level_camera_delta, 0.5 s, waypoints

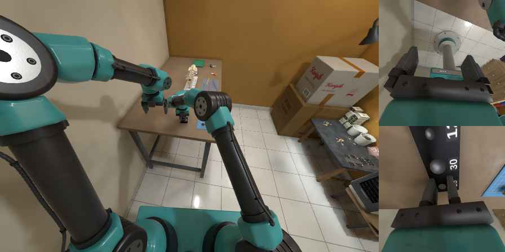R -49 674 679, 0 100 -1, 100 0 0, 23. L -175 443 511, 0 100 0, 100 0 -5, 94. Camera 699, 0 74 67, 100 0 0

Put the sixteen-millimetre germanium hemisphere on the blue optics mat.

R500500500500500500492 L500500500
